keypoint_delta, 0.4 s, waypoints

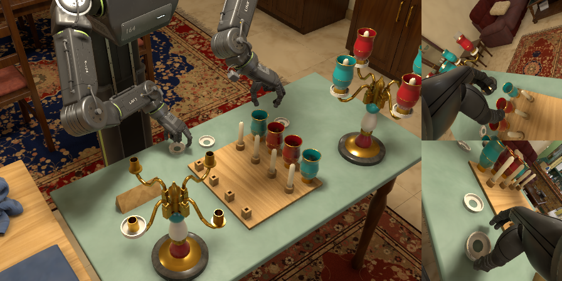R -119 1048 1170, 0 100 0, 93 0 -37, 68, tips 12 -1 105, 20 79 105, 5 79 105, -8 34 56, -18 33 50. L 144 761 999, 4 100 -1, -100 4 0, 37, tips 12 -14 104, 20 -64 105, 5 -64 105, -8 -34 55, -18 -33 50. Base. Camera 1090, 0 67 74, 100 1 0

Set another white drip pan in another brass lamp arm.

R497529500523500494483500510t500510500i500491500m500490500r500500500l500500500 L500500500495500500504500500t500500500i500501500m500500500r500500500l500500500 B500500500
